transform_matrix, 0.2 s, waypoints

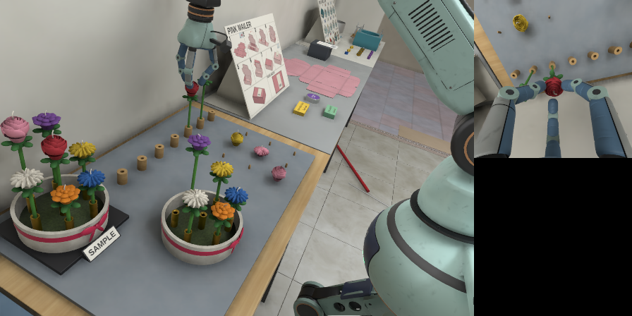R 589 -81 178, 0 0 -100, 70 71 0, 30, tips 0 -22 147, 21 12 147, -20 12 147. Base. Camera 186 638 512, 26 -79 -55, -89 -42 18
matrix: -0.715 0.699 -0.002 0.589 0.699 0.715 0.004 -0.081 0.004 0.002 -1.000 0.178; gripper: 0.030; thumb: 0.000 -0.022 0.147; index: 0.021 0.012 0.147; middle: -0.020 0.012 0.147
base: 0.000 0.000 0.000

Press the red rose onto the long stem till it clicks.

matrix: -0.715 0.699 0.000 0.589 0.699 0.715 0.002 -0.081 0.001 0.001 -1.000 0.181; gripper: 0.024; thumb: 0.000 -0.019 0.147; index: 0.017 0.010 0.147; middle: -0.017 0.010 0.147
